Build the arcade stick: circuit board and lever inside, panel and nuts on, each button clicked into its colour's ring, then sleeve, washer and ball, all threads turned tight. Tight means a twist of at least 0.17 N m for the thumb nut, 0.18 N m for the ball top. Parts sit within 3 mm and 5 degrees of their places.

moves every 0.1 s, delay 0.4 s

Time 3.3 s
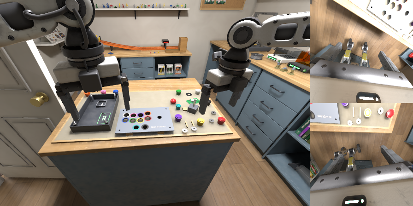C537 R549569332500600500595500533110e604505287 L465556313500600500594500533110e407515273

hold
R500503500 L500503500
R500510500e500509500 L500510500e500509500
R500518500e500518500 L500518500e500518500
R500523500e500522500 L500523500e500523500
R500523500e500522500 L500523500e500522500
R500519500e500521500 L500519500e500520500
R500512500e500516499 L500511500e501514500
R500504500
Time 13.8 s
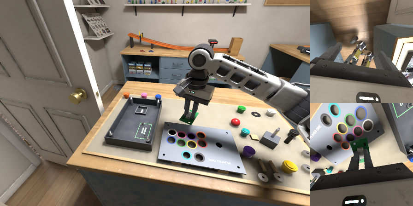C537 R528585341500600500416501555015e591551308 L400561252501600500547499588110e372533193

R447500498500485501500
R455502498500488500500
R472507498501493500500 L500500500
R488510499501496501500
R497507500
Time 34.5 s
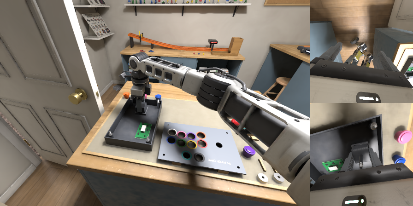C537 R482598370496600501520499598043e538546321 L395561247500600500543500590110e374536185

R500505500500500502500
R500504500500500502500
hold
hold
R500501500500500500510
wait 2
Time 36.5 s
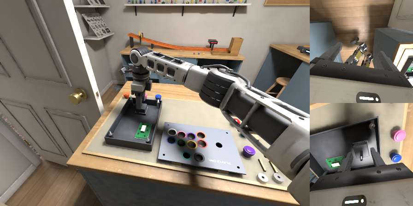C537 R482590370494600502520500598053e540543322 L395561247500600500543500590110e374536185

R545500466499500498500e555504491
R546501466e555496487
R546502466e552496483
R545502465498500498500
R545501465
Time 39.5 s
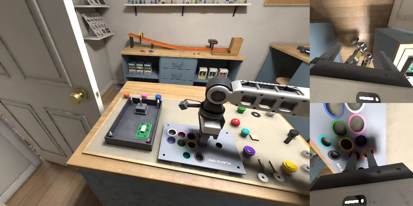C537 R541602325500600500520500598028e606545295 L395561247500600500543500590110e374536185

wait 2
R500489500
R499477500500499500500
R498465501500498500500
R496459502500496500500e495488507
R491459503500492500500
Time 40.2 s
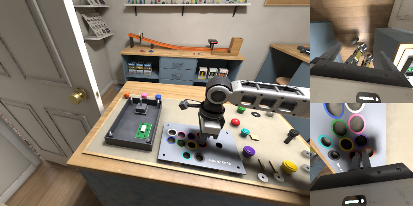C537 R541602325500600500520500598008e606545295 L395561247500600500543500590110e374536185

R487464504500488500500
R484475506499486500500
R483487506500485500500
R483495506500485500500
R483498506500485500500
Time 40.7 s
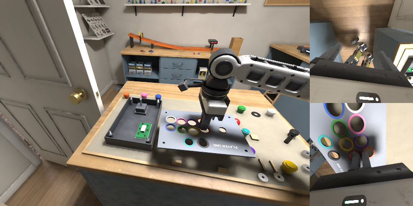C537 R539584326500600500513500599008e604540298 L395561247500600500543500590110e374536185

R483499506500485500500
R484500506500485500500
R484500507500485500500
R483500506500485500500
R483499506500485501500
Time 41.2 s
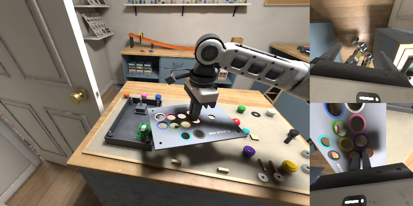C537 R529577330500600500482500598008e596539306 L395561247500600500543500590110e374536185

R483499506500485501500
R483500506500485500500
R483500506500485500500e485498508
R483499506500484500500e484496508
R484499506500484500500
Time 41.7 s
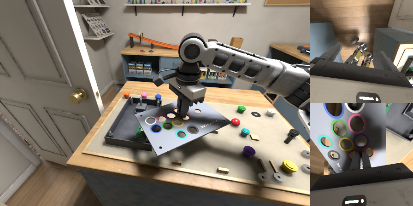C537 R520577333500600500454500589008e587540312 L395561247500600500543500590110e374536185

R484499506500485500500
R483499506501485500500
R483500506501485500500
R483500506500485500500
R483499506500485500500
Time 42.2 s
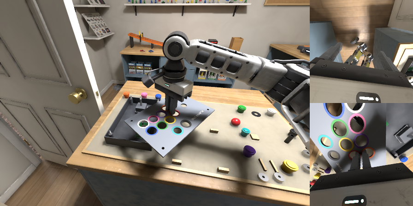C537 R511576336500600500432500573008e579539317 L395560247500600500543500590110e374536185

R483499506500485500500
R484499506500485500500
R484499506500485500500
R484500506500485500500
R484501505500486500500
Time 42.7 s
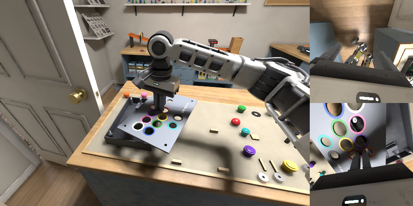C537 R501576340500600500412500548008e569539320 L395560247500600500543500590110e374535185

R489505504500490500500
R494508502500495500500
R498507500500498500500
R499503500
hold
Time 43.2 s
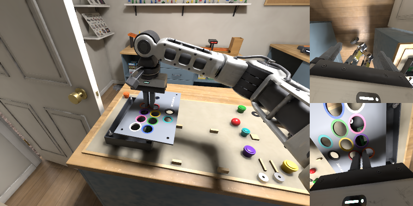C537 R492577343500600500403500523008e560538322 L395560247500600500543500590110e374535185

hold
hold
R493499505
R486499512
R479500517
R476501520
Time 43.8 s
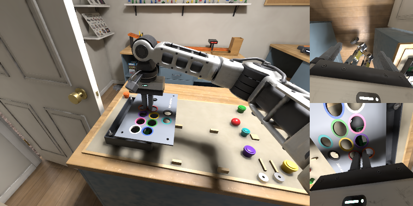C537 R492580343500600500402500520008e559540322 L395560247500600500543500590110e374535185

R476501520501499501500
R479503517
R485508512
R492513507e490501499
R497516503
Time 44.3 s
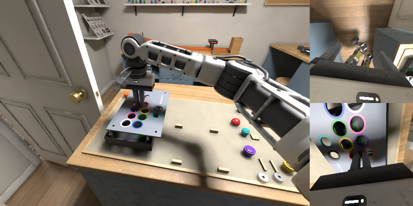C537 R482580351500600500402500520008e548539323 L395560247500600500543500590110e374535185

R499517500
R500514500
R500508500
R500504500
hold
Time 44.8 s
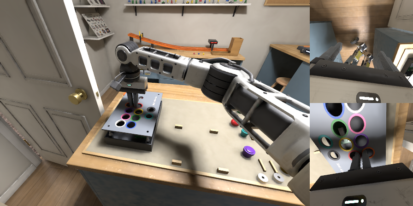C537 R476587356499600501402499519008e540540322 L395561247500600500543500590110e374536185

hold
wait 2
R500505499
R500510499
R500512500499500499500
R500511500
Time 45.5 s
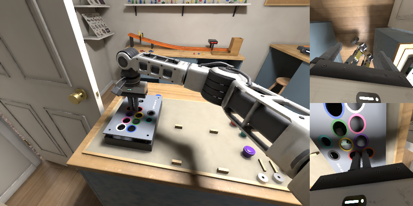C537 R476590356499600501402499519008e540542322 L395561247500600500543500590110e374536185

R500506500
hold
hold
R501501500500500500520
hold
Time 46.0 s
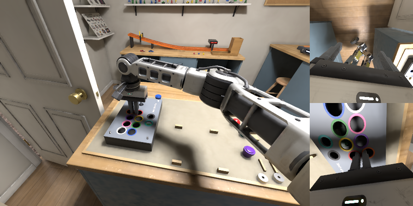C537 R476595356500600500402500519008e540544322 L395561247500600500543500590110e375536185

hold
hold
hold
hold
R500488499500501500500
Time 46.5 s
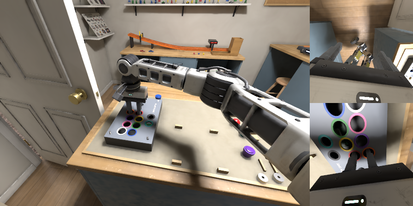C537 R477596356500600500402500519028e540545322 L395561247500600500543500590110e374536185

R504477498500502500510
R518471493500505500500
R532473488500508500500
R544482483500511500500e549496500
R549494480499513500500e554499496
R552500479499514500500
R552501479499514500500
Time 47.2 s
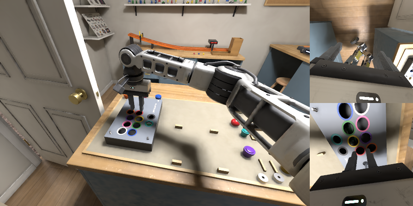C537 R480588355500600500403500522028e544542322 L395561247500600500543500590110e375536185

R552501479499514500500
R552501479499514500500
R553501479499514499500
R553500479500514499500
R552501479500514500500
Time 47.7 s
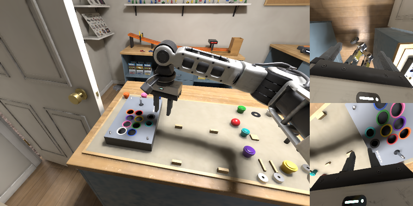C537 R508583343499600501412499547038e572541319 L395561247500600500543500590110e374536185

R551501479499514500500
R552500479499514500500
R551500479499514500500
R551500479499514499500
R551500480499514499500
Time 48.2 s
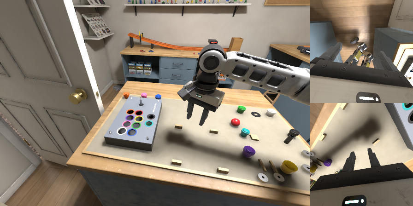C537 R536583332499600501427499568038e599541303 L395561247500600500543500590110e374536185

R552500480500514500500
R551500480500513500500e518486442
R551500479500513500500e511490444
R551500480500514500500
R552500480500514499500
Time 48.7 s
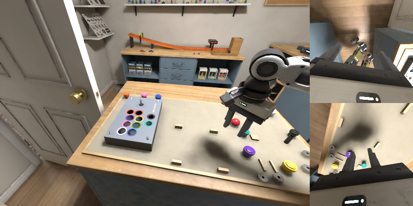C537 R564583320500600500448500585038e618535277 L395561247500600500543500590110e374536185

R552500479499514499500
R552500479499514500500
R550503480500513500500e494498463
R543513483500511499500
R533524487500509499500
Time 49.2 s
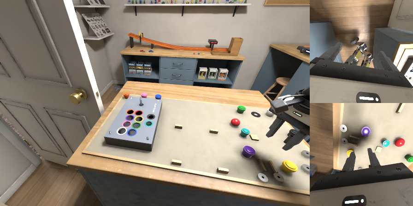C537 R592583309500600500471500596038e623529246 L395561247500600500543500590110e374536185

R519525493500505500500
R507519497500502500500
R501510500
R499504500
hold
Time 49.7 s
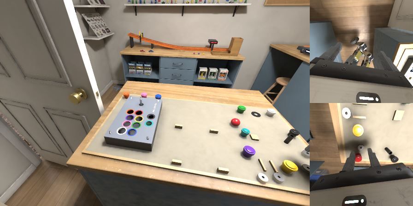C537 R614589300500600500491500600038e620527229 L395561247500600500543500590110e374536185

R500500500
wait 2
R500507500
R500514500
R500518500
R500518500
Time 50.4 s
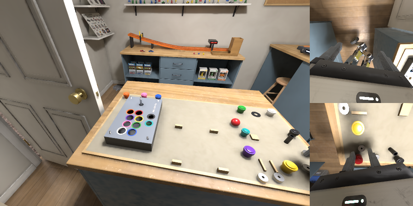C537 R615594300500600500492500600038e620527228 L395561247500600500543500590110e374536185

R500514500
R500509500e501505501
R500504500
R500501500
hold
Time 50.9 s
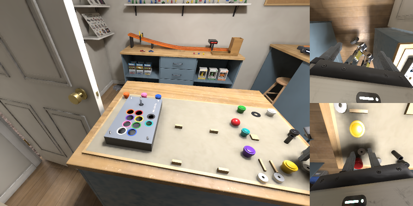C537 R615601300500600500492500600038e621527230 L395561247500600500543500590110e374536185

R500500500500500500478
hold
hold
hold
R500500500500500500492
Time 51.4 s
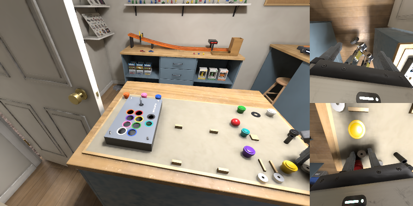C537 R615604300500600500492500600038e621529230 L395561247500600500543500590110e374536185

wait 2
R500489500
R499475500500499500500
R492462502500496500500
R485455506500492500500
R473458510499486500500e503500511
R461467513499480500500e505503522
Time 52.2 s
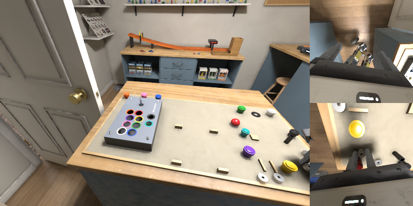C537 R615600300500600500492500600023e621528230 L395561247500600500543500590110e374536185

R453480517500475500500e506504531
R449491518500473500500e506506538
R447498518500472500500e504508545
R447500518500472501500
R447500517500472501500
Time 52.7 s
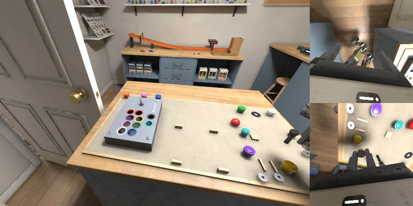C537 R602580304500600500467500595023e622527234 L395561247500600500543500590110e374535185

R447500515500472501500
R446500513500472500500
R445500512500472500500
R445500510500472500500
R445500509500472501500
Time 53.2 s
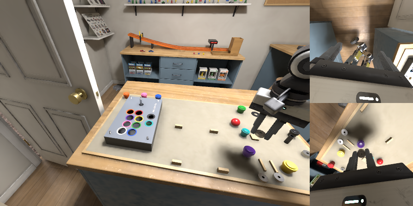C537 R573579314500600500424500565023e623531259 L395561247500600500543500590110e374536185

R445500507500472501500e463509551
R445500506500472500500
R445500505500472500500
R444500505500473501500
R444500504500472501500
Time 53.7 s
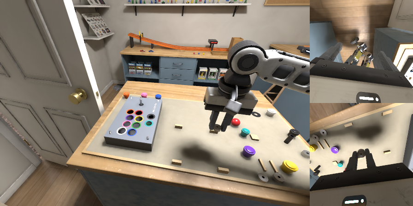C537 R546579319500600500403500522023e610538290 L395561247500600500543500590110e374536185

R444500504500472501500e451493527
R445500504501472501500e449489522
R445500504501472500500e448492518
R445501504500472500500
R444499504500472501500
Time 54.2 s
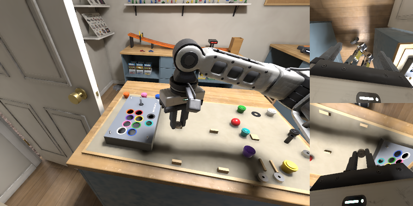C537 R516578322500600499405500470023e585542313 L395561247500600500543500590110e374536185

R444499504500472501500
R445500504500473501500
R447500505501474501500
R452501505501475501500
R467505503500483501500
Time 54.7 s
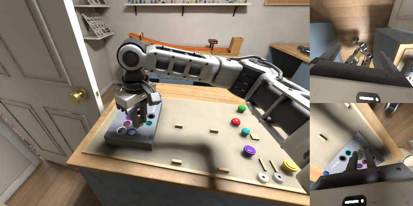C537 R486578325501600500433500425023e556538322 L395560247500600500543500590110e374535185

R483509502500492501500
R495508501500497501500
R499504501
hold
hold
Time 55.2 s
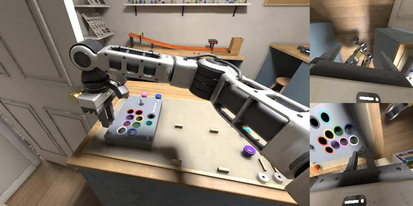C537 R459580327500600500474500403023e531537320 L395561247500600500543500590110e375535185

hold
R500507500
R500514501
R500517501
R500516501
R500513500
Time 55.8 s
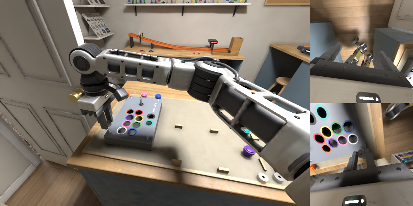C537 R458581327500600500475500403023e529538320 L395560247500600500543500590110e374535185

R500509500
R500505500
R500502500
hold
hold
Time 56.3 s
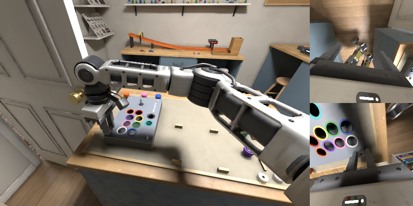C537 R458589327500600500475500403023e530542320 L395560247500600500543500590110e374536185

R500501500500525499500e500496500
R500501500500550500500
R500501500500559500500
R500501500500559500500
R500501500500560500500
R500501500500560500500
